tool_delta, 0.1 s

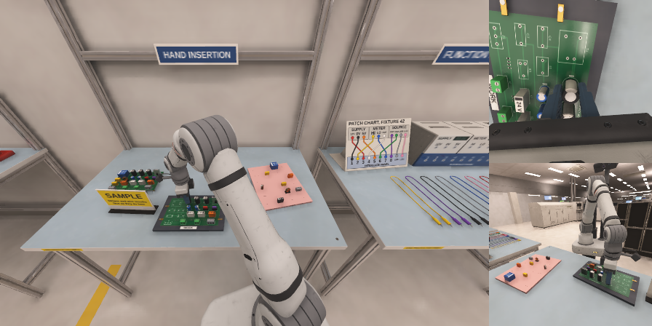R -273 614 513, 0 100 1, -20 -1 98, 23. Base. Head -17 38. Camera 658, 0 61 79, 100 0 0

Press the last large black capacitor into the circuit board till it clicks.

R500501506500500500477 B500500500
